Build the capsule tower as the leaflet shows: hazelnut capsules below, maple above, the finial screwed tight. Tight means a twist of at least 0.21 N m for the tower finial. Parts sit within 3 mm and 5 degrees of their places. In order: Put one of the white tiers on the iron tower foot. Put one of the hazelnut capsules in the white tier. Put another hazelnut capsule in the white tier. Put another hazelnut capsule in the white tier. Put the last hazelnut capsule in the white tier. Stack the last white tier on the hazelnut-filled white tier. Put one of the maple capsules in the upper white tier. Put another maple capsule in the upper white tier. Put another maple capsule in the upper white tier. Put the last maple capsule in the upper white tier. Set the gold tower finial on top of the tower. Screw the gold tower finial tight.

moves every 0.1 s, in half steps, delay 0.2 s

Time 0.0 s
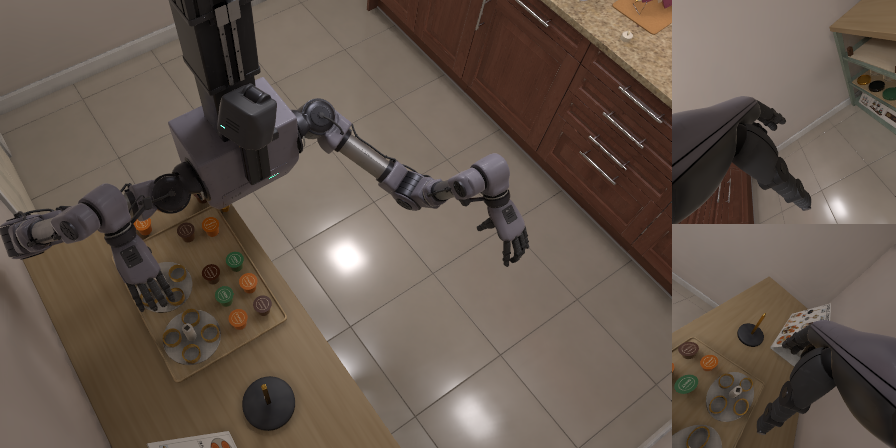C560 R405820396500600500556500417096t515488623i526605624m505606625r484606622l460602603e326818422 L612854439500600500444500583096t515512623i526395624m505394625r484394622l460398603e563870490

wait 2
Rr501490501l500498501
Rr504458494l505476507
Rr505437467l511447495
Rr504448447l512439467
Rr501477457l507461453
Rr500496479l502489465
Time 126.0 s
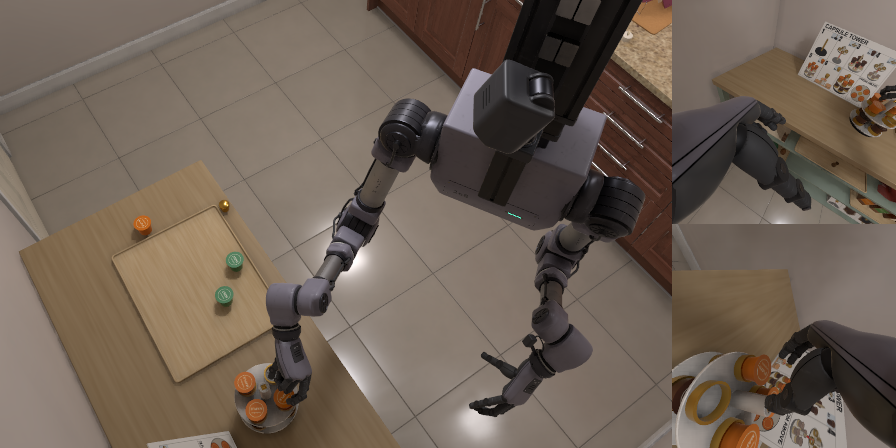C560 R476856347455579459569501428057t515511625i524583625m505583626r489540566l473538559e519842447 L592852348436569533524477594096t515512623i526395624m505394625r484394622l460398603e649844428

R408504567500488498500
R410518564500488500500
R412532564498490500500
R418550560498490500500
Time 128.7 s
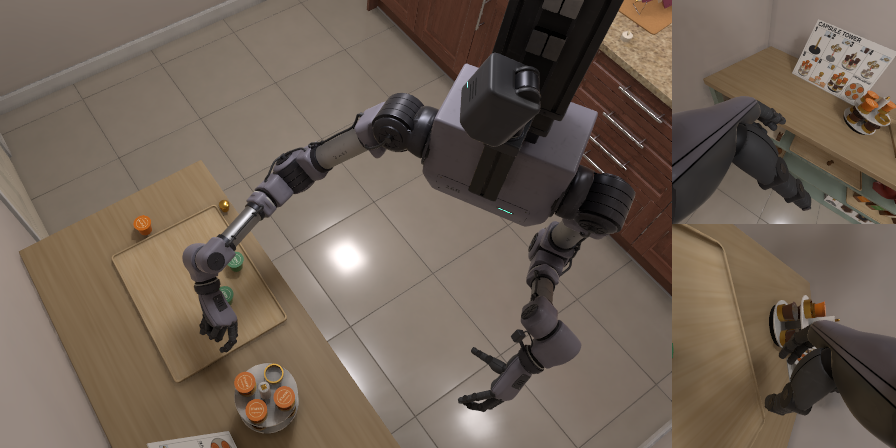C560 R428882386465579450582500442057t515511625i524583625m505583626r489540566l473538559e482823474 L584852352437569535526477594096t515512623i526395624m505394625r484394622l460398603e644844430

B489441467
B488436464
B488437464
B488440465
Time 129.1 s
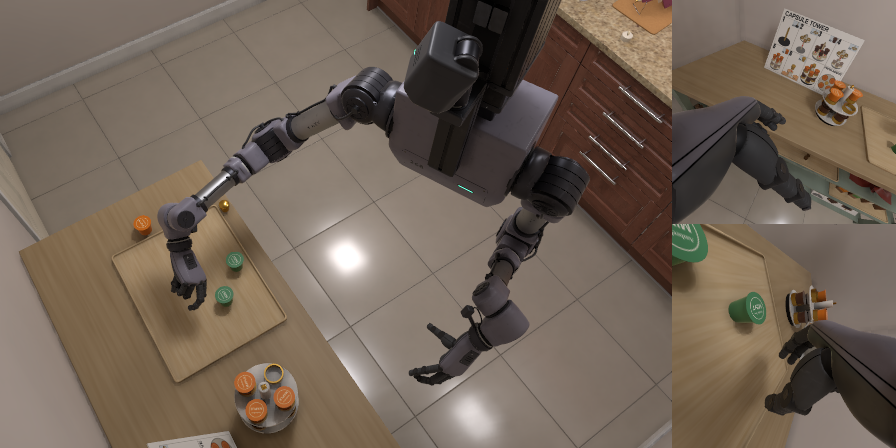C560 R404882417460579453576500435057t515511625i524583625m505583626r489540566l473538559e467822497 L556852369441569541535477591096t515512623i526395624m505394625r484394622l460398603e625845440

R504502498 B489444468
B491450472
B493460477
B495470482
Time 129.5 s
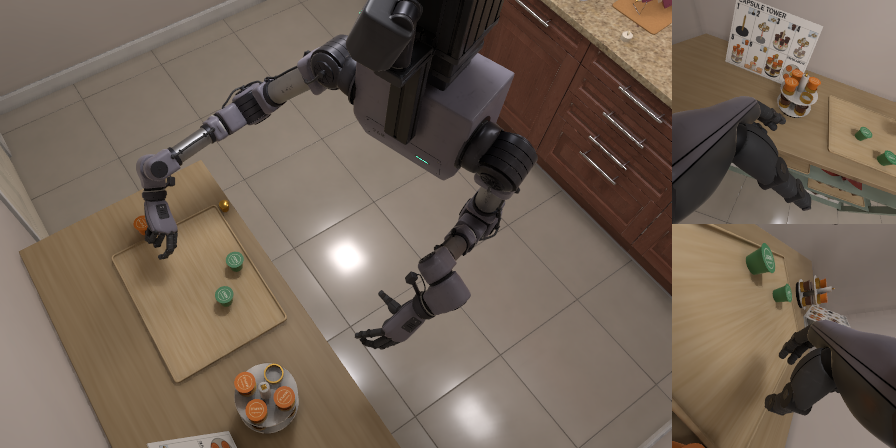C560 R381882454456579457569500428057t515511625i524583625m505583626r489540566l473538559e452822528 L527852390445569547544477586096t515512623i526395624m505394625r484394622l460398603e602845454

B497481489
hold
hold
hold
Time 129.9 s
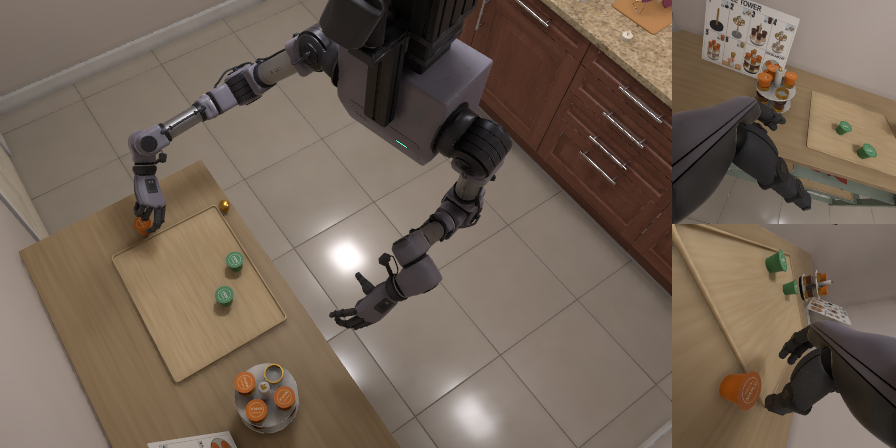C560 R372882472454579459566500425057t515511625i524583625m505583626r489540566l473538559e445822545 L515852401447569549548477584096t515512623i526395624m505394625r484394622l460398603e591844463

hold
hold
hold
R498500502
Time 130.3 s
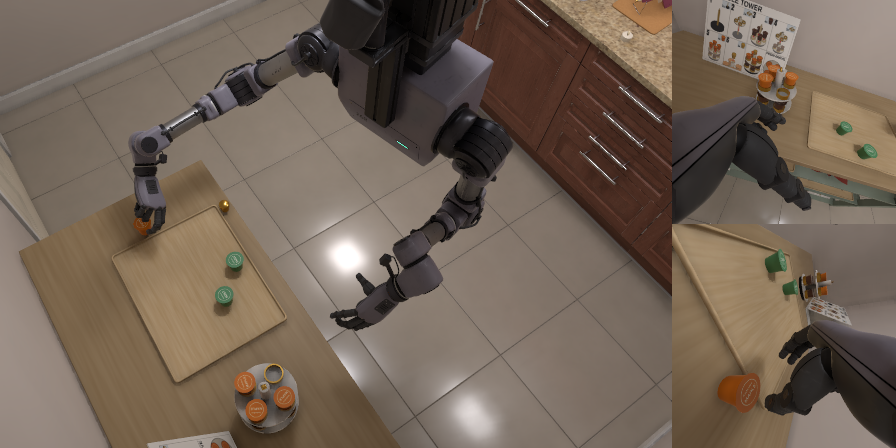C560 R373882470454579459566500425057t515511625i524583625m505583626r489540566l473538559e445822544 L516852400447569549548477584096t515512623i526395624m505394625r484394622l460398603e592844462

R488502514
R477508523
R473522525
R479536519
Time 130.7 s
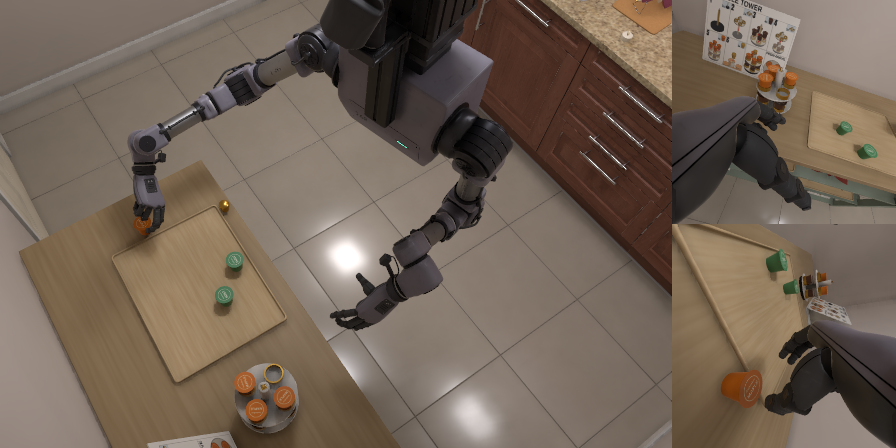C560 R371883472454579459566500425057t515511625i524583625m505583626r489540566l473538559e444822544 L516852400447569549548477584096t515512623i526395624m505394625r484394622l460398603e592844462

R492544510
R498544504
R500538500
R500528500
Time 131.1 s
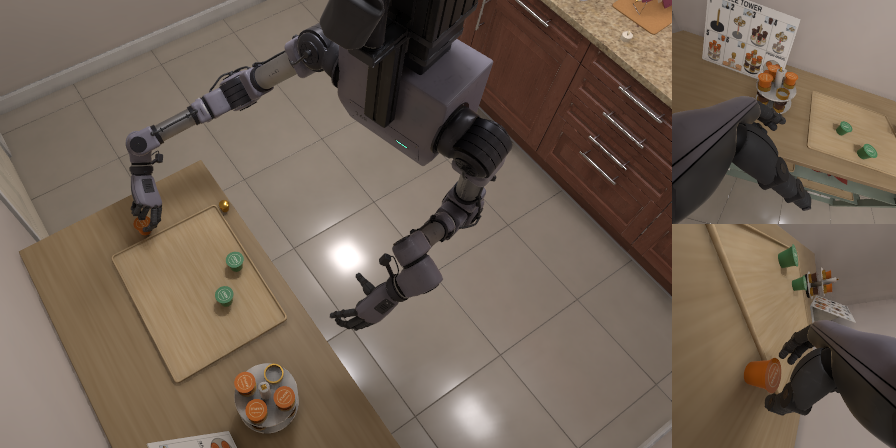C560 R368891476454579459566499425057t515511625i524583625m505583626r489540566l473538559e442822539 L516852400447569549548477584096t515512623i526395624m505394625r484394622l460398603e592844463

R500516500
R500506500
hold
hold
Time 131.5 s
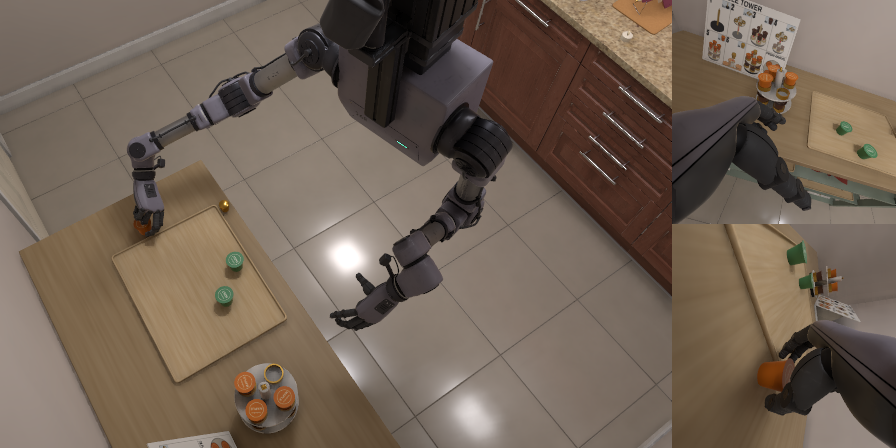C560 R368896476454579459566500425057t515511625i524583625m505583626r489540566l473538559e441822534 L516852400447569549548477584096t515512623i526395624m505394625r484394622l460398603e592844463

hold
hold
hold
R500500498
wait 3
Rt500503500i500497500m500496500
Rt500506500i499493500m500493500
Rt500509500i499490500m500490500
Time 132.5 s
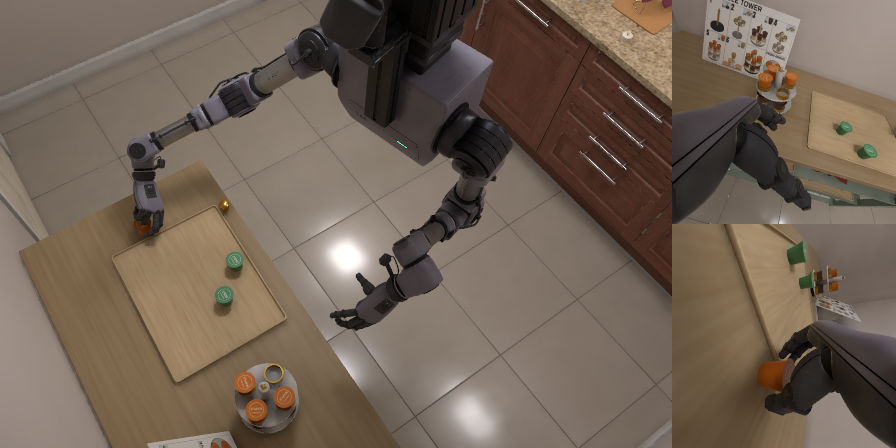C560 R368896475454579459566500425057t515511625i524583625m505583626r489540566l473538559e441822534 L516852400447569549548477584096t515512623i526395624m505394625r484394622l460398603e592844462

Rt500511500i499489500m500489500
Rt500510500i500495500m500494500
Rt500499500i500498500m500499500
Rt500505498i500497499m500497498
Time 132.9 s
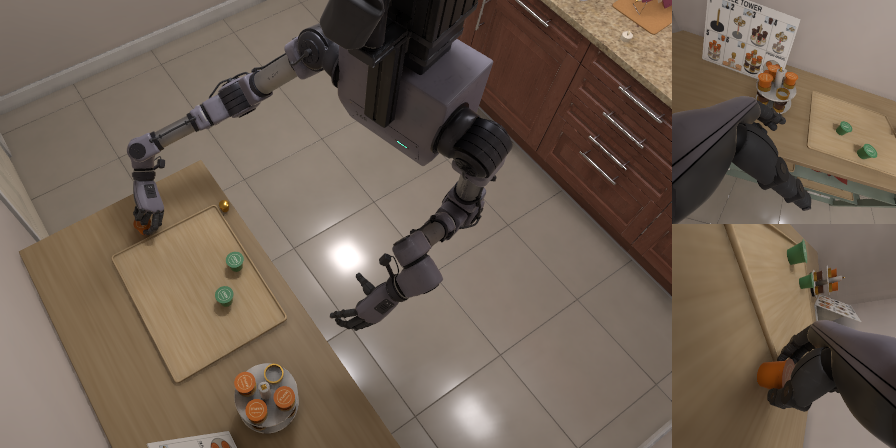C560 R368896475454579459566500425038t515519625i523572626m505573626r489540566l473538559e441822534 L516852400447569549548477584096t515512623i526395624m505394625r484394622l460398603e592844462

Rt501510497i500494498m500494497r500500497l500500498
Rt501516496i499493498m500492497
Rt501515497m500493498r500500497l500500497
R500486500r500500497
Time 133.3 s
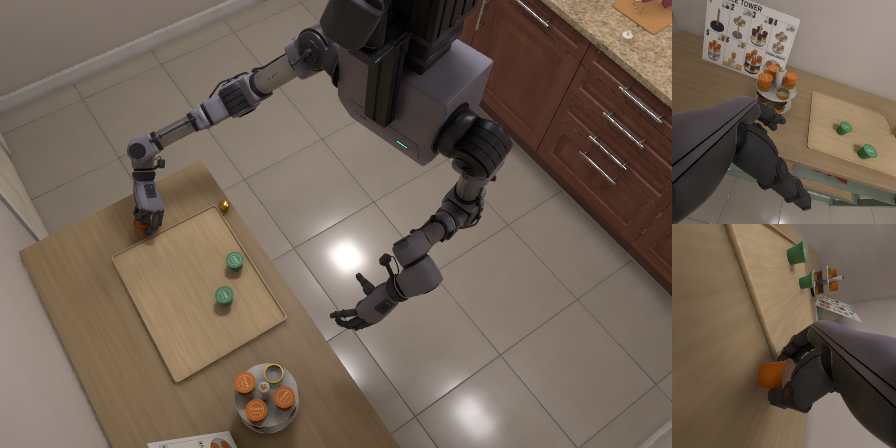C560 R368896475454579459566500425037t515520624i523571625m505571625r489540564l473538558e441823534 L516852400447569549548477584096t515512623i526395624m505394625r484394622l460398603e592844462

R500462500500498500500l500500498
R502434496500496500500i499493499r500500497l500500498
R506412490502490500500
R517404478502486498500r500501497l500501498
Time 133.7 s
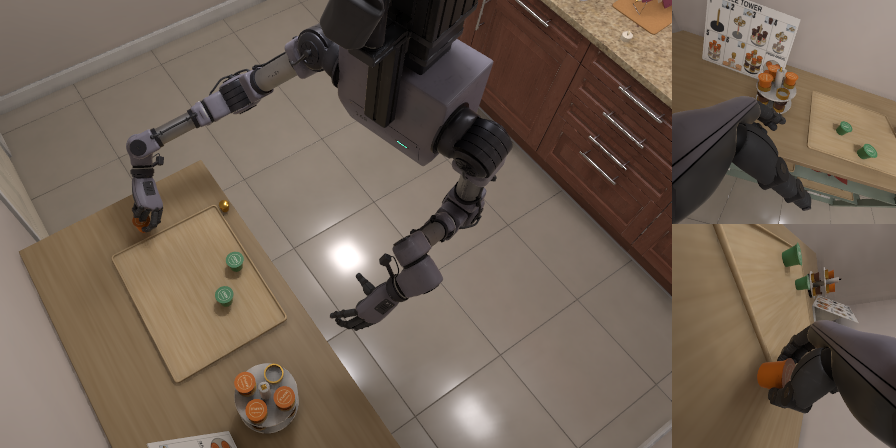C560 R368890475454579459567500426036t515520624i523571625m505571625r489540561l473538555e442822537 L516852400447569549548477584096t515512623i526395624m505394625r484394622l460398603e592844462

R529408465500486498500
R543424449500486498500r500501498l500501498
R554442435500484498500
R562456424500484498500r500501498l500501498
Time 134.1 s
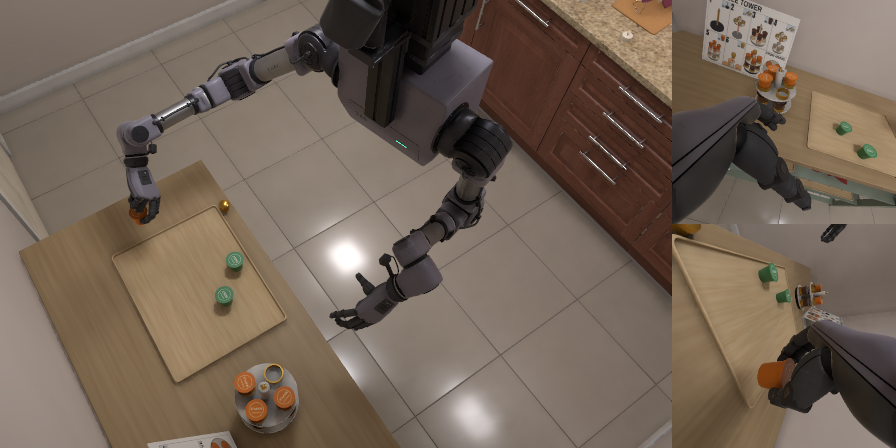C560 R373870469458580456573501432036t515520624i523571625m505571625r488541558l473539553e441818546 L516852400447569549548477584096t515512623i526395624m505394625r484394622l460398603e592844462

R564472422500486498500
R560484428500486498500
R550492439500488498500
R531498461500492500500
